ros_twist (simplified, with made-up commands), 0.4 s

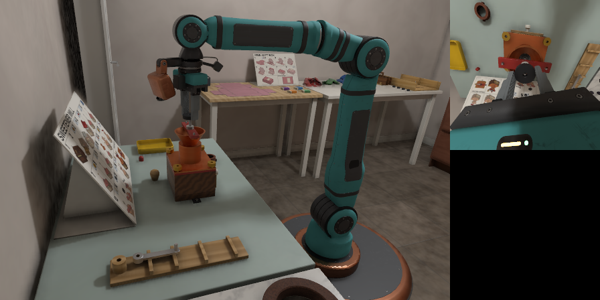R 602 -150 246, 0 0 -100, -15 99 0, 40. Base. Camera 957 650 506, -47 -79 -39, -87 50 4

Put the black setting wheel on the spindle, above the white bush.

twist: {linear: {x: 0.000, y: 0.000, z: -0.006}, angular: {x: 0.00, y: 0.00, z: 0.00}}
gripper: {position: 0.030}
cmd_vel: {linear: {x: 0.000, y: 0.000}, angular: {z: 0.000}}
